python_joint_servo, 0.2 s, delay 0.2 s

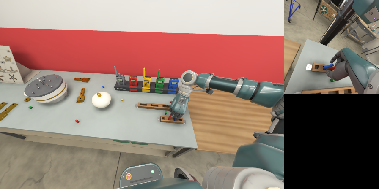R joints 93 70 -110 108 120 -86 -112, 354 -260 875, 0 -1 -100, -81 58 -1, 15, tips 15 26 124, 15 68 125, 7 43 74, -10 40 66, -21 39 60. Torso joints 663. Base. Head -9 50. Camera 128 -17 1380, 63 -10 -77, -16 -99 0
arm.servo_j([1.631, 1.227, -1.922, 1.893, 2.102, -1.504, -1.956])
arm.gripper.move(0.015)
arm.move_thumb(0.015, 0.026, 0.124)
arm.move_index(0.015, 0.068, 0.125)
arm.move_middle(0.007, 0.043, 0.074)
arm.move_ring(-0.010, 0.040, 0.066)
arm.move_little(-0.021, 0.039, 0.060)
torso.move(0.663)
base.move(0.000, 0.000, 0.000)
head.move(-0.161, 0.874)

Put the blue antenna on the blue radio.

arm.servo_j([1.629, 1.224, -1.922, 1.891, 2.101, -1.507, -1.963])
arm.gripper.move(0.006)
arm.move_thumb(0.015, 0.032, 0.124)
arm.move_index(0.015, 0.062, 0.125)
arm.move_middle(0.006, 0.043, 0.074)
